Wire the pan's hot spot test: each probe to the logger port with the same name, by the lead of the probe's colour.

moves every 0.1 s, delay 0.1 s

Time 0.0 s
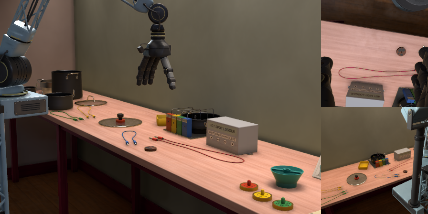C510 R495559726500600500438500578152t500408676i530590678m500590678r470590678e392437725

hold
Ri500503499r500503499
Ri500513494r500513494
Ri500520490r500520490
Ri500528483r500528483
Ri500521485r500521485
Ri500511491r500511491
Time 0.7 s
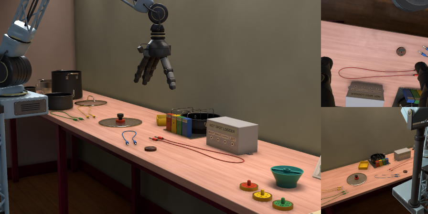C510 R495559726500600500438500578152t500407676i530619662m500590678r470619662e393437725

Ri500505496r500505496
hold
Ri500507494r500507494
R500503505500498500500t500504500m500497500
R500507512500494500500t500507500m500493500
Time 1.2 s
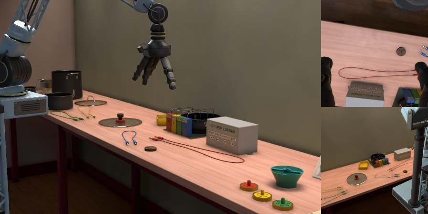C510 R495560727500600500437500578152t500408676i530623658m500589678r470623658e393438725

R500511519500491500500t500510500m500490500
R500513523500489500500t500510499m500490499
R500514526500488500500t500510499m500490499
R500515526500488500500t500508500m500490500
R499515526500488500500t500507500m500490500
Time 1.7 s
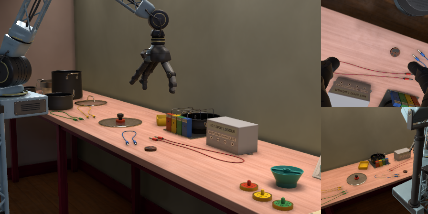C510 R495567739499600500423499564126t500423676i530625657m500573678r470625657e397439726

R500515526501488500500t500506500m500489500
R500515526501488500500t500507500m500489500
R500515526500488500500t500507500m500489500
R500515527500487500500t500508499m500489500
R500515527500487500500t500508500m500489500
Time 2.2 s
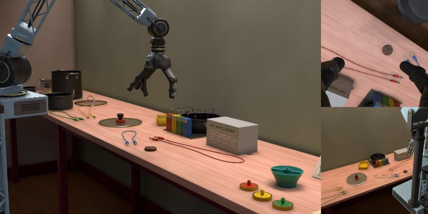C510 R495575753499600500410499544100t500433676i530625657m500556678r470625657e402442728

R500515525500488500500t500509500m500488497
R499515526501488500500t500509500m500488492
R499515526501488500500t500509500m500489488
R500515526500488500500t500509500m500490486
R500515526500488501500t500509500m500490490
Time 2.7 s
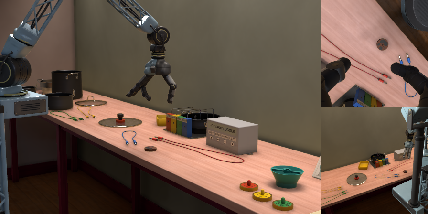C510 R495583766499600500403499523069t500445676i530625657m500537666r470625657e409446731

R500515526500488500500t500510495m500490494
R500515526500488500500t500511490m500490498
R500515526500488500500t500511486m500494500
R500515527501487500500t500510486m500495500
R500515526501488500500t500510490m500496500
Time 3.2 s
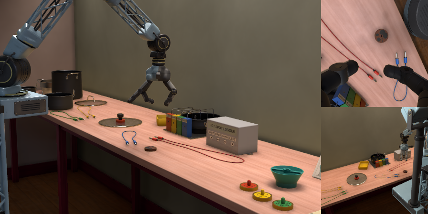C510 R495591780498600500400498500040t500462663i530625657m500525660r470625657e417452735

R500515526500488500500t500508495
R500515526500488500500t500507499
R500515526500488500500t500505501
R499515525500488500500t500506501
R500515526500488500500t500501500m500498499
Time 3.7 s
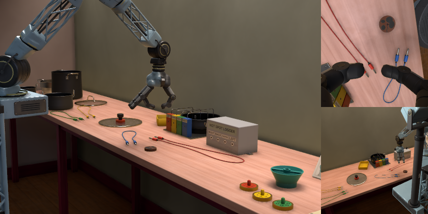C510 R495599794497600499403497478026t500472658i530625657m500522660r470625657e425458740

R500515527500487500500t500502499i500498502m500495498r500498502
R500515526500487500500t500502500i500500499m500500501r500500499
R499516526500488500500t500501500i500499500m500499500r500499500
R500515526500488500500t500503499i500499501m500497499r500499501
R500515526501488500500t500502500i500503497m500502500r500503497
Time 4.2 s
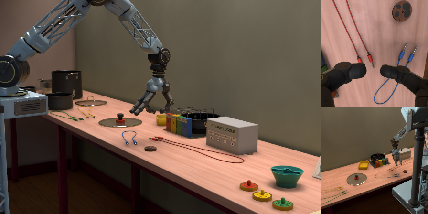C510 R495608808497600498410496456021t500474658i530620661m500519659r470620661e432466747

R500515526501488500500
R500515526500488500500i500505496m500503501r500505496
R500515526500488500500
R500515527500488499500e512518512
R500514524500489499500i500501499r500501499e514520505
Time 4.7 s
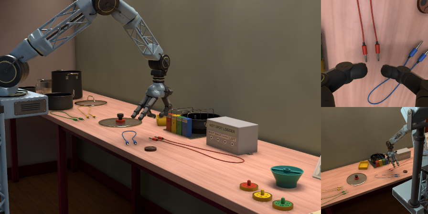C510 R495616822497600498423496437022t500476658i530624657m500521660r470624657e439475754

R499513521500490500500e514520503
R501508514500493500500
R500503507
hold
hold
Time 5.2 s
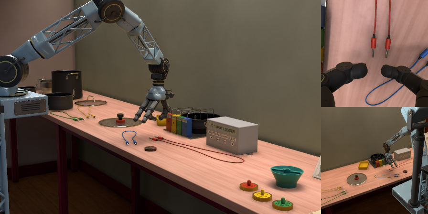C510 R495619828497600497430496429022t500476658i530625657m500521660r470625657e443481755

R501502499
R502507497
R505514495500500501500
R508522492499500502500
R510529491498500502500
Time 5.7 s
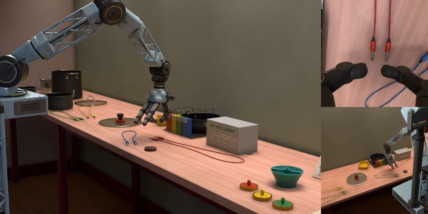C510 R497625826496600496430495429022t500476658i530625657m500521660r470625657e445485755

R509532491498500501500
R509531491498500501500
R506527493
R503522497
R503512502
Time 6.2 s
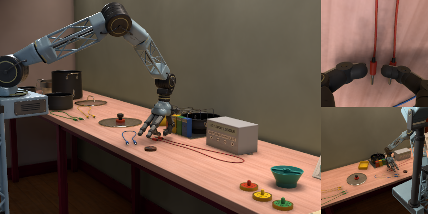C510 R501640823493600494430491429022t500476658i530625657m500521660r470625657e451496757

R505504505
R507500507
R506501506
R503504504
R501507501
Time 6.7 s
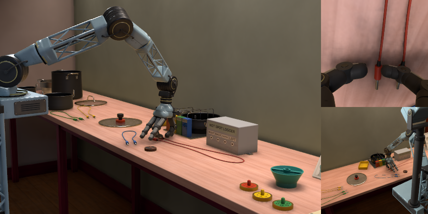C510 R503642825494600494430491429022t500476658i530625657m500521660r470625657e452499759

R500506500
R500505500
hold
R500504500t500500501m500499502
hold
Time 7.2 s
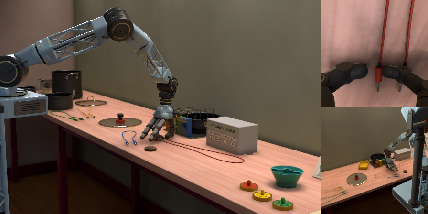C510 R503643825494600494430492429023t500476657i530625657m500522659r470625657e453500759

hold
hold
hold
Rt500503501m500500501
Rt500504501
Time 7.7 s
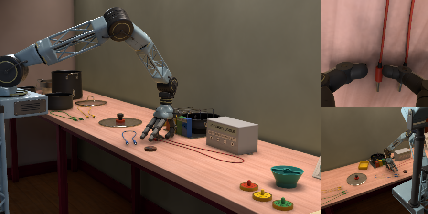C510 R503643825494600494430492429023t500477657i530625657m500523659r470625657e453500759

hold
Rt500503501
Rt500503501
hold
Rt500502500
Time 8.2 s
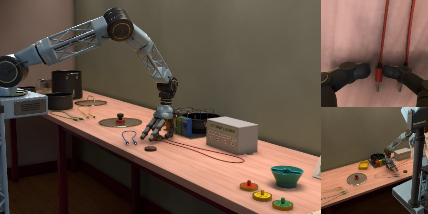C510 R503643825494600494430492429018t500482657i530625657m500523660r470625657e453500760

Rt500502500
Rt500502500
Rt500502501m500500501
Rt500502501
Rt500502501
Rt500502501
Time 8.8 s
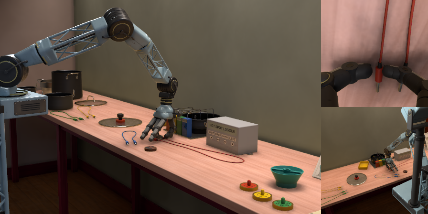C510 R503643825494600494430491429015t500485657i530625657m500523660r470625657e453500760

Rt500502501
Rt500502500
Rt500502500
Rt500502500
hold
Rt500502501m500500501
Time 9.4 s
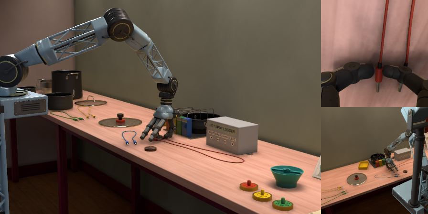C510 R503643825494600494430491429012t500488657i530625657m500524660r470625657e453500760

hold
Rt500502501
Rt500497501m500499500
Rt500500499i500497502m500493497r500497502
Rt500503497i500493506m500488494r500493506
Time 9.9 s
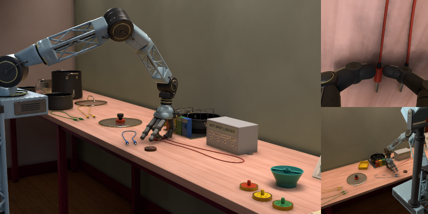C510 R503643826494600494430491429010t500490657i530624657m500523660r470624657e453500760

Rt500506496i500493506m500486493r500493506
Ri500492506r500492506
R499498499t500506497i500492506m500488495r500492506
R500493499i500492506r500492506
R502484496500502500500t500507497i500492505r500492505
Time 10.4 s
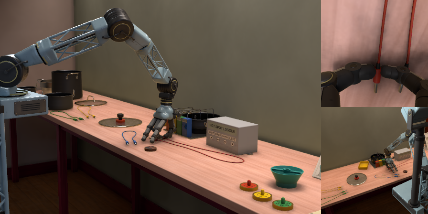C510 R503643825494600494430491429006t500490656i530613666m500520659r470613666e452500759

R505475492500505500500i500492505m500488494r500492505
R510470483500510500500i500492505r500492505
R517469473501517500500t500507496i500492505m500487494r500492505
R522472464501522500500
R525477458500525500500
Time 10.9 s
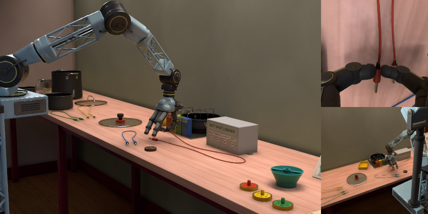C510 R509629817494600496417492444006t500490656i530601674m500520659r470601674e449490751

R526484456500526500500
R528490456500527499500
R529496454500528499500
R528499454500528499500
R528500454500527499500
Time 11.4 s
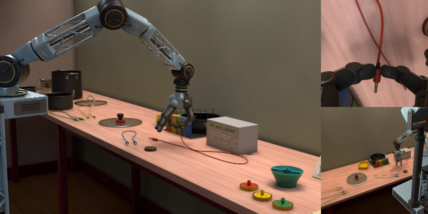C510 R523623793493600499401493491006t500490656i530599675m500520659r470599675e448489741

R528500454500527499500
R528500454500528499500
R528500454499528499500
R528500455499527499500
R528502455499527499500
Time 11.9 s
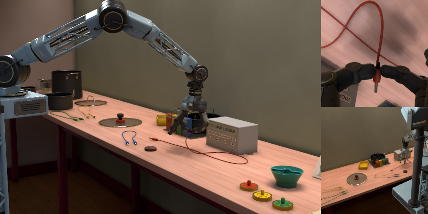C510 R539623769495600502409494541006t500490656i530599675m500520659r470599675e450493733

R528503454499528498500
R528505455499528498500
R528511462500524499500
R527519472500519499500
R523523484499513499500
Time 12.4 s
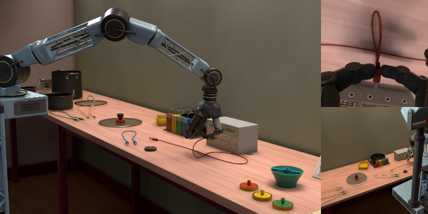C510 R554627747497600504439495579006t500490656i530599675m500520659r470599675e455506728

R515520496499506499500
R508514503
R503507503
hold
hold
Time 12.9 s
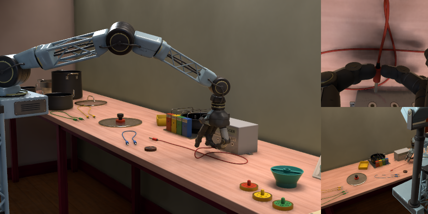C510 R560634745498600503445496584006t500490656i530599675m500520659r470599675e458514730

hold
R505499502
R510498505
R515499508
R516499508
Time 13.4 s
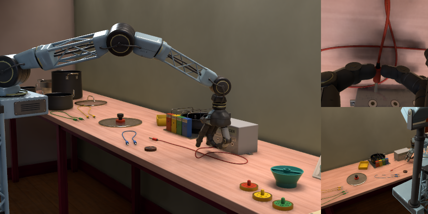C510 R563634746498600503445497584006t500490656i530599675m500520659r470599675e459518732

R514499507
R511499506
R509499505
R510499506500499500500
R508500506500498500500
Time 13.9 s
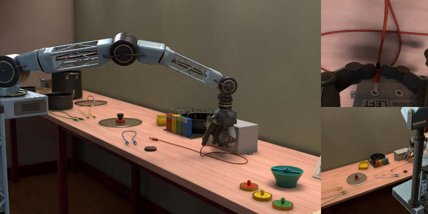C510 R569633749498600503445496584006t500490656i530599675m500520659r470599675e462528737

R507500505501497499500
R505500503502496497500
R504499502503496496500
R502499502502497497500
hold
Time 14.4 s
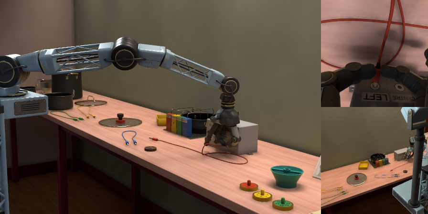C510 R572633751501600506440496580006t500490657i530599675m500520659r470599675e462529736

hold
hold
Rt500506497m500490496
Rt500502499m500497499
Rt500499500m500500499
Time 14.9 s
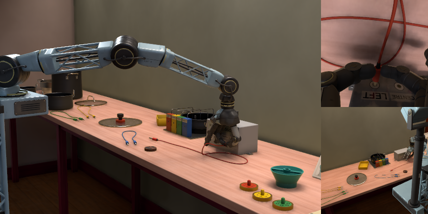C510 R572634751502600506440496580007t500490657i530599675m500520660r470599675e462528736

Rm500501500
Rt500499500
Rt500499500m500501500
Rt500498499m500502499
Rt500497499
R499500499
R494500498501499499500t500495501i500511494m500500501r500511494
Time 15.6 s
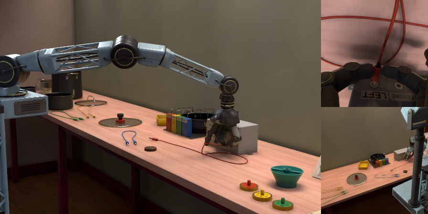C510 R572633752502600506440496580013t500486656i530599675m500523659r470599675e462528736

R489501497502499497500t500493501i500518488m500499501r500518488
R488502497502499497500i500517488m500498501r500517488
R492503499502498498500t500496501i500508494m500497500r500508494
R496503501501499499500i500507495m500497500r500507495
Ri500506495r500506495
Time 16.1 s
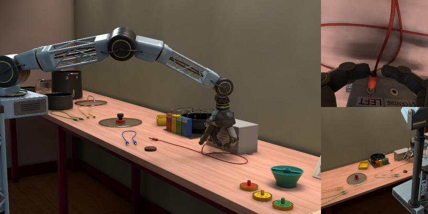C510 R568635751505599509438496578018t500480657i530614666m500521660r470614666e459519730

Ri500505496r500505496
R500501500i500507493r500507493
hold
Rr500504496
Rt500503500m500497500
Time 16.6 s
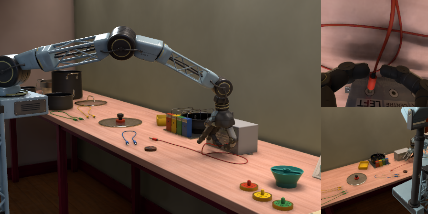C510 R568635751506599509438496578017t500479658i530619662m500519660r470620661e459519730

Rt500504500m500495500
Rt500504500r500504496
Rt500504500m500495500
Rt500503500m500495500
Rt500503500m500495500
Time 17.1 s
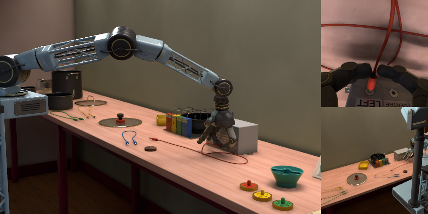C510 R568635751506599509438496578005t500484658i530619662m500513660r470620661e459519730

Rt500504500m500495500
Rt500499500m500495500
Rt500504497i500504496m500493496r500504497
Rt500509494i500501500m500486491r500499500
Rt500513493i500497503m500482488r500495504
